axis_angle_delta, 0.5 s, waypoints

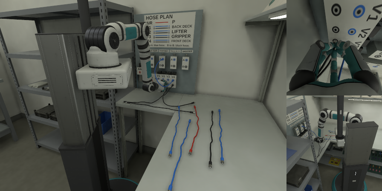R 430 599 96, 65 73 -20, 66 -41 63, 10, tips 0 -13 146, 13 -4 146, 8 11 147, -8 10 146, -12 -4 146. Base. Camera 224 -713 530, 1 93 -37, 100 -2 -2

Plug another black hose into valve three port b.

position: 0.5 1.6 0.5; rotation: 0.66 -0.36 0.66 0.7; gripper: 0.0; thumb: 0.0 0.0 0.0; index: 0.0 0.0 0.0; middle: 0.0 0.0 0.0; ring: 0.8 -1.6 -1.1; little: 0.1 1.3 -0.2
base: 0.0 0.0 0.0
